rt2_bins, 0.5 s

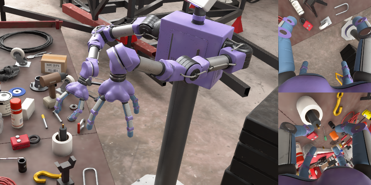R 526 -446 252, 58 -13 -81, 77 -26 59, 92, tips 0 -56 179, 56 0 179, 0 56 179, -56 0 179. L 737 -14 542, 0 0 -100, -38 -93 0, 195, tips 0 110 179, 110 0 179, 0 -110 179, -110 0 179. Camera 1694 572 1359, -76 -39 -52, -51 85 11

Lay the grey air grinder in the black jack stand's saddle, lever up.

0 128 136 120 155 128 56 136 128 128 128 128 128 128 128 128 128 128 128 128 128 128 128 128 128 128 0 128 128 128 128 128 128 128 128 128 128 128 128
